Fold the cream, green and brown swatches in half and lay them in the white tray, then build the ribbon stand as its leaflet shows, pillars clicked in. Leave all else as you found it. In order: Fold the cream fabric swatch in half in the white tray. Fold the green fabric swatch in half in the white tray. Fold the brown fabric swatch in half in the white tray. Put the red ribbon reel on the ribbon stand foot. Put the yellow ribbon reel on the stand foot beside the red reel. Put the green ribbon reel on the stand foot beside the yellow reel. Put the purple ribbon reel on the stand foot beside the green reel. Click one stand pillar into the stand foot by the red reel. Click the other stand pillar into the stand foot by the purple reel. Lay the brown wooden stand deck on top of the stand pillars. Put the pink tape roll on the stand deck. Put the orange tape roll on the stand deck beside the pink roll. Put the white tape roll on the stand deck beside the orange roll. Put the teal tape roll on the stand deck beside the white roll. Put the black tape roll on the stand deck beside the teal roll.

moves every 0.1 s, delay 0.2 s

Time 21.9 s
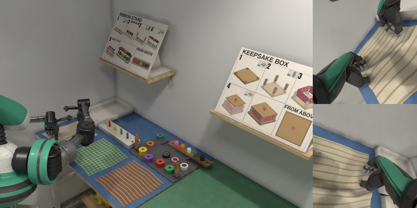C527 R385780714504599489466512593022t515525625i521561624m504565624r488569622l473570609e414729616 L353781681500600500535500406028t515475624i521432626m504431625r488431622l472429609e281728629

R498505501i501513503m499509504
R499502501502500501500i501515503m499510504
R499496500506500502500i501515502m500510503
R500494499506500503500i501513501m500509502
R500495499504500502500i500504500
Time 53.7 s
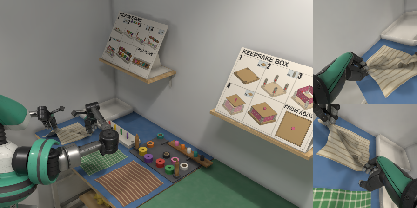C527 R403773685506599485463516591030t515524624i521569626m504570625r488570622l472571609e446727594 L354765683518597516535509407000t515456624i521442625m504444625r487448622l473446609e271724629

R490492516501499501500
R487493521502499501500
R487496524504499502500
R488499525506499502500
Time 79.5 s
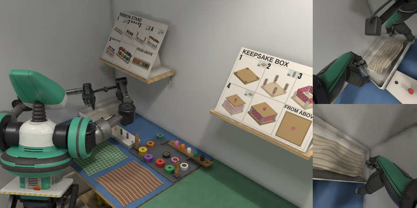C527 R445761757522598500464508593080t515499625i521594625m504594626r488595622l473593608e461721654 L403752726504599513525512404026t515474624i521432625m504433625r487432622l472430609e325714673

R500501498
hold
hold
hold
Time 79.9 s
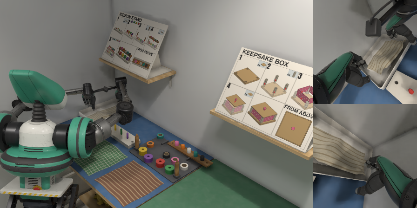C527 R445762756525597496462514591080t515499625i521594625m504594626r488595622l473593608e460721654 L403752726504599513525512404026t515474624i521432625m504433625r487432622l472430609e325714673

hold
R500504500
R500509500
R500515500
R500519500
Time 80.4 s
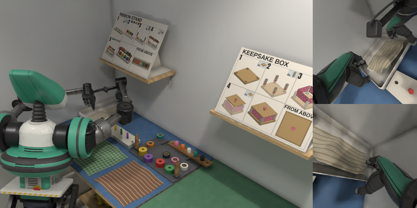C527 R446764756525597496462514591080t515499625i521594625m504594626r488595622l473593608e460722654 L403752726504599513525512404026t515474624i521432625m504433625r487432622l472430609e325714673

R500521499
R500521499e502505499
R500517499
R500512500
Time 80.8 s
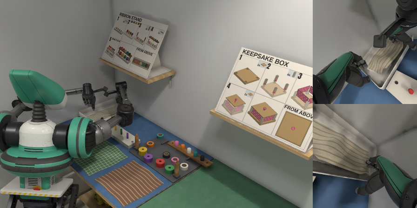C527 R446772756525597496462514591080t515499625i521594625m504594626r488595622l473593608e460725654 L403752726504599513525512404026t515474624i521432625m504433625r487432622l472430609e325714673

R499507500
hold
hold
R500499499
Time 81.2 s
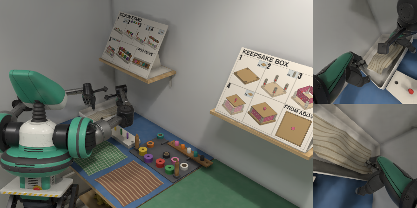C527 R446776756525597496462514591080t515499625i521594625m504594626r488595622l473593608e460726654 L403752726504599513525512404026t515474624i521432625m504433625r487432622l472430609e325714673

hold
hold
R500503500
R500506500
R500506500
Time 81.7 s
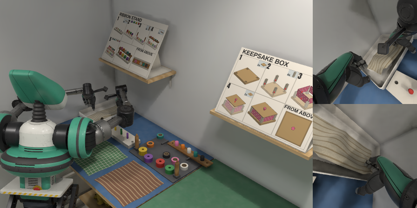C527 R446776756525597496462513591080t515499625i521594625m504594626r488595622l473593608e460726654 L403752726504599513525512404026t515474624i521432625m504433625r487432622l472430609e325714673

hold
R500501499499500500500
hold
hold
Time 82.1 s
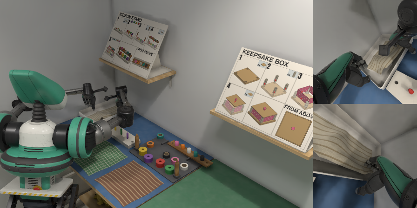C527 R446777756525597496462513591080t515499625i521594625m504594626r488595622l473593608e460727654 L403752726504599514525512404026t515474624i521432625m504433625r487432622l472430609e325714673

R502501499
R504501498
R506501496
R507500495
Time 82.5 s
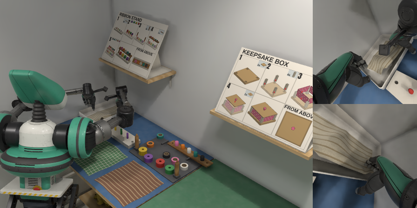C527 R446777756525597496462514591080t515499625i521595625m504594626r488595622l473593608e461727654 L403752726504599513525512404026t515474624i521432625m504433625r487432622l472430609e325714673

R507500495
R506500497i500498501
R503500498
hold
